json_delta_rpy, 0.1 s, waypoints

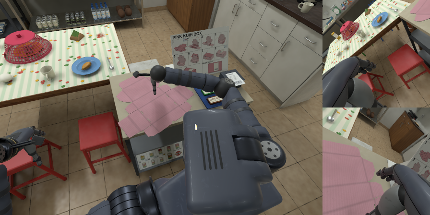R 647 -47 904, 6 -2 -100, 94 -33 6, 96, tips 15 -12 123, 21 106 124, 4 106 125, -13 107 122, -28 104 102. L 378 485 1014, 0 0 -100, -100 0 0, 96, tips 15 12 123, 21 -106 124, 4 -106 125, -13 -107 122, -28 -104 102. Base. Camera 2 169 1596, 56 -22 -80, -34 -94 3

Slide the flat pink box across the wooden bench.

{"right": {"position": {"x": -7.3, "y": -16.2, "z": 3.1}, "rotation": {"roll": 1.4, "pitch": 4.6, "yaw": -2.9}, "thumb": {"thumb_x": -0.1, "thumb_y": 0.1, "thumb_z": 0.0}, "index": {"index_x": 0.0, "index_y": -0.1, "index_z": 0.0}, "ring": {"ring_x": 0.0, "ring_y": -0.1, "ring_z": 0.0}}, "left": {"position": {"x": 0.2, "y": 0.3, "z": -0.4}}, "base": {"forward": -0.2, "left": 0.0, "turn_left": 0.0}}
